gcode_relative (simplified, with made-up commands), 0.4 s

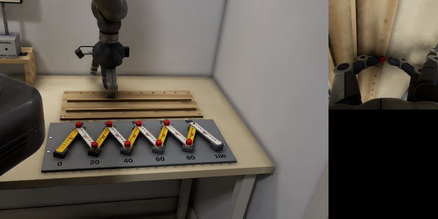R 665 165 6, 3 4 -100, 69 72 5, 24, tips 0 -25 158, 30 122 159, 0 22 160, -30 122 159. Camera -144 -406 520, 79 35 -50, 45 -89 10

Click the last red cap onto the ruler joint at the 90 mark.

G91 G1 X-0.2 Y-0.1 Z-1.8 A0.0 B0.0 C0.0 S15.7
M100 (thumb) 0.0 4.1 -0.2
M100 (middle) 0.0 -5.2 0.0
M100 (ring) 0.0 -1.5 1.4
